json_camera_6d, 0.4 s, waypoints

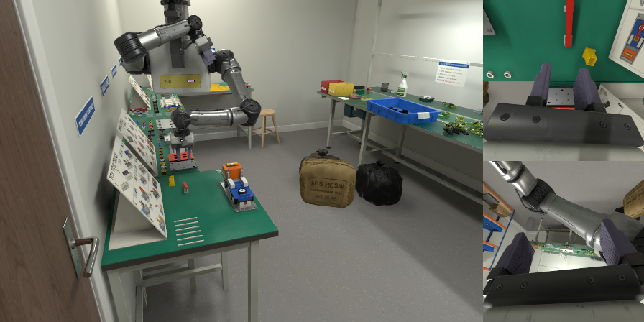R -152 -478 1457, 44 87 22, -20 -15 97, 94. L -254 -19 1358, 2 92 39, -100 6 -8, 34. Base. Camera 674, -1 -92 -40
{"right": {"position": [-0.152, -0.478, 1.457], "rotation": [-0.875, 0.472, -0.107, -0.198, -0.148, 0.969], "gripper": 0.094}, "left": {"position": [-0.254, -0.019, 1.358], "rotation": [0.096, 0.390, -0.916, -0.995, 0.056, -0.081], "gripper": 0.034}, "base": [0.000, 0.000, 0.000]}

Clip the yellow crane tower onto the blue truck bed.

{"right": {"position": [-0.152, -0.478, 1.458], "rotation": [-0.875, 0.473, -0.106, -0.198, -0.148, 0.969], "gripper": 0.094}, "left": {"position": [-0.321, 0.024, 1.398], "rotation": [0.054, 0.396, -0.917, -0.998, 0.034, -0.045], "gripper": 0.034}, "base": [0.000, 0.000, 0.000]}
